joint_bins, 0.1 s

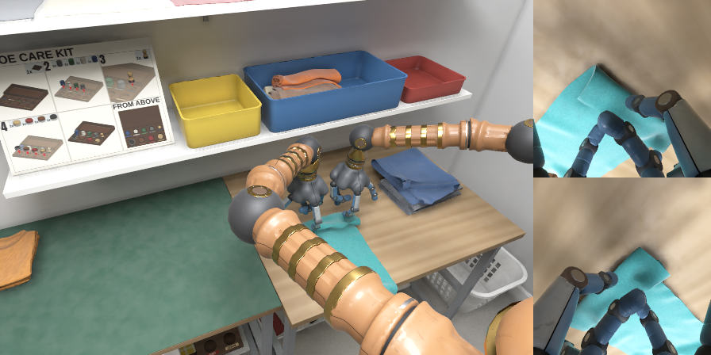R joints 19 83 -104 66 93 -70 -132, 818 -45 68, 0 11 -99, -100 2 0, 37, tips 0 -22 179, 139 0 161, 0 35 178, 22 0 137. L joints 22 83 -104 67 93 -70 -137, 817 84 67, 0 -10 -99, 100 -3 0, 50, tips 0 20 178, 140 0 161, 0 -50 179, 23 0 138. Torso joints 348. Base. Camera 85 512 920, 72 -27 -64, -35 -94 1

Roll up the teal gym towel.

128 128 128 128 128 128 128 49 128 128 128 128 128 128 128 128 128 128 128 128 128 128 128 128 128 128 128 69 128 129 128 128 128 128 128 124 128 128 128 128 128 128 128 128
